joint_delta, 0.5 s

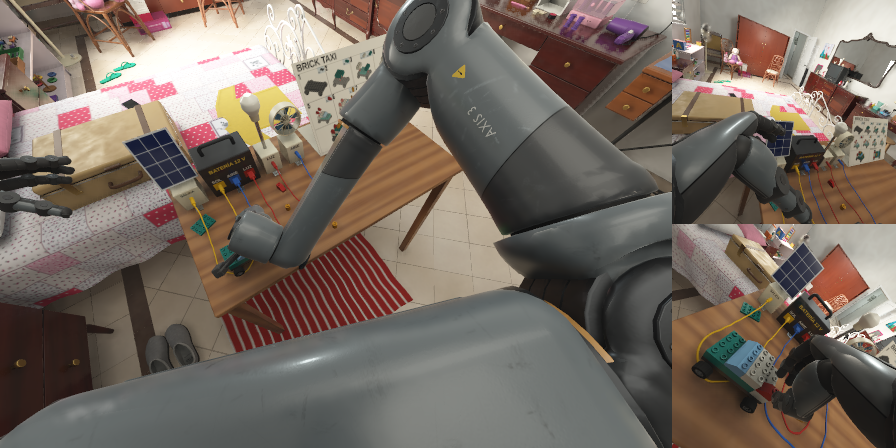R joints 103 20 -119 118 37 -64 121, 426 113 99, 9 -11 -99, 93 37 4, 19, tips 17 31 122, 25 67 124, 6 65 124, -13 42 58. L joints -67 85 45 110 -23 30 169, 468 389 325, 24 -77 -59, -95 -31 1, 96, tips 17 13 122, 29 -106 123, 6 -107 125, -18 -107 121. Torso joints 676. Camera 116 -15 634, 49 -11 -86, -22 -97 0

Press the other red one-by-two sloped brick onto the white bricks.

R534532529535539495478505t500496501i500500500m500501500r500498508 L499500502500499501502500t500500500m500500500r500500500 T499
